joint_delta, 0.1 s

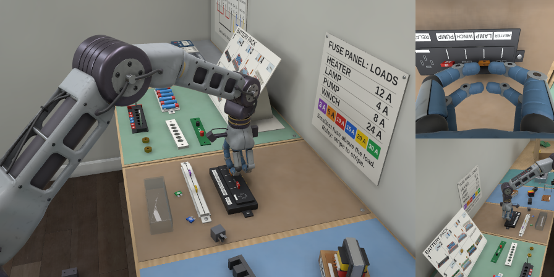R joints 31 46 73 0 61 -61, 888 -356 42, 1 0 -100, 87 50 1, 11, tips 18 -14 131, 18 13 131, -18 10 131, -18 -10 131. Torso joints 342. Base. Camera 13 -491 681, 83 21 -52, 24 -97 -1

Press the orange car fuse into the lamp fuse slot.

R500500502500497500497t500503499i500498498m500497498r500503498 B500500500
